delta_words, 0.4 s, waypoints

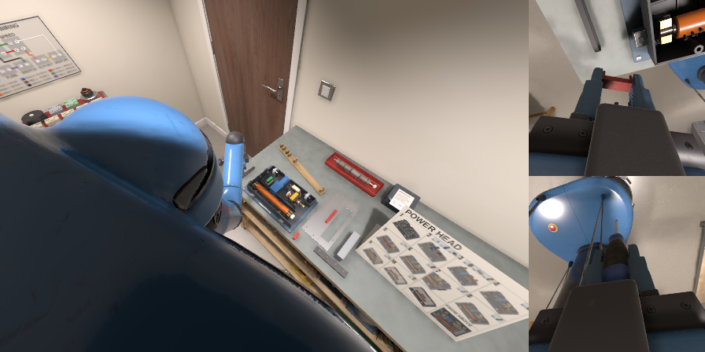R 234 931 -145, 0 100 0, 66 0 -75, 30. L -121 793 563, 0 100 0, 31 0 -95, 36. Base. Head 44 56. Camera 1728, 0 83 56, 100 0 0

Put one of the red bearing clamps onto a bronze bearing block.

R right 0 close 30 L right 35 up 1 near 14 cw 29 close 10 B500500500
